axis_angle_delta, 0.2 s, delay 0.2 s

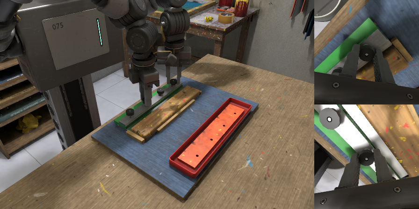R 403 58 61, 0 0 -100, 96 -29 0, 24. L 381 207 62, 0 0 -100, 73 68 0, 24. Camera 904 -339 507, -60 54 -59, 67 74 -2

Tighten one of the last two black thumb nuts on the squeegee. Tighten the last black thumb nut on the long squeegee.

right position: 0.0 0.0 0.0; rotation: 0.00 0.00 -1.00 54.3; gripper: 0.0
left position: 0.0 0.0 0.0; rotation: 0.00 0.00 -1.00 54.3; gripper: 0.0
